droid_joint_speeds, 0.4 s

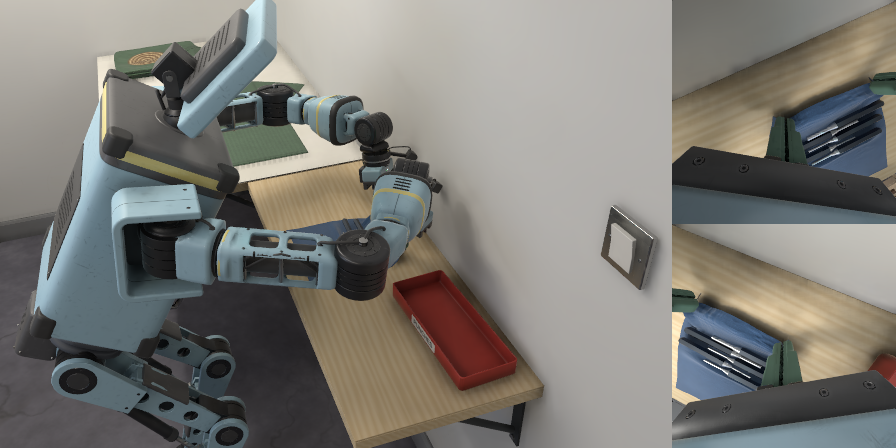R joints 114 26 -83 84 89 -81 22, 575 -79 37, 1 22 -97, 58 -79 -18, 2. L joints 114 25 -84 83 89 -80 23, 579 71 37, 1 -23 -97, -57 -80 18, 2. Torso joints 340. Base. Camera 119 -1259 936, 21 81 -55, 96 -28 -5

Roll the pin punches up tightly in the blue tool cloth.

[-0.03, 0.18, 0.02, 0.25, 0.06, 0.20, -0.61, 0.96, -0.04, 0.19, 0.05, 0.25, 0.07, 0.19, -0.62, 0.96, 0.000, 0.000, 0.000, 0.000]
